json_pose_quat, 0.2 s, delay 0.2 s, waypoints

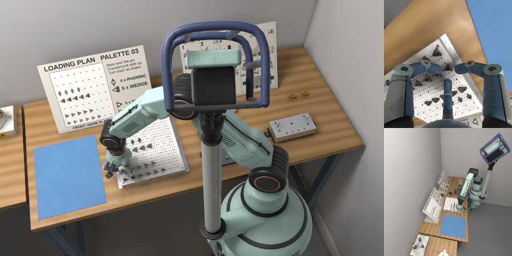R 256 451 41, 0 1 -100, 90 44 1, 30, tips 0 -23 133, 20 11 133, -20 11 132. Base. Camera -523 415 1409, 53 -17 -83, -31 -95 -1
{"arm": {"position": [0.256, 0.451, 0.041], "rotation": [0.001, -0.528, -0.849, -0.004], "gripper": 0.030, "thumb": [0.000, -0.023, 0.133], "index": [0.020, 0.011, 0.133], "middle": [-0.020, 0.011, 0.132]}, "base": [0.000, 0.000, 0.000]}

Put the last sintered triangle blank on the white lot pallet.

{"arm": {"position": [0.256, 0.420, 0.091], "rotation": [0.004, -0.734, -0.679, -0.006], "gripper": 0.029, "thumb": [0.000, -0.023, 0.132], "index": [0.020, 0.011, 0.132]}}
